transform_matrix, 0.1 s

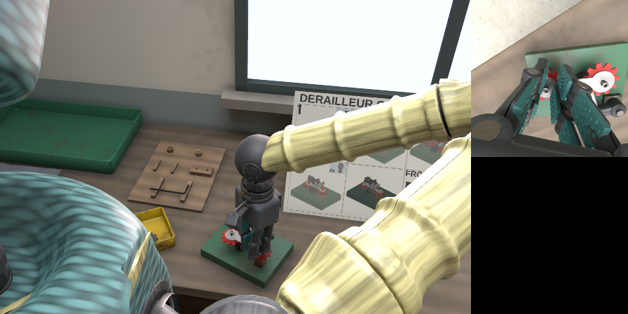R 528 -180 97, 0 1 -100, 75 66 0, 15. Camera -182 -251 897, 77 12 -62, 15 -99 -1
matrix: -0.663 0.748 -0.004 0.528 0.748 0.663 0.005 -0.180 0.006 0.001 -1.000 0.097; gripper: 0.015

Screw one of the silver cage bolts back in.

matrix: -0.894 0.447 -0.006 0.525 0.447 0.894 0.003 -0.184 0.007 0.000 -1.000 0.097
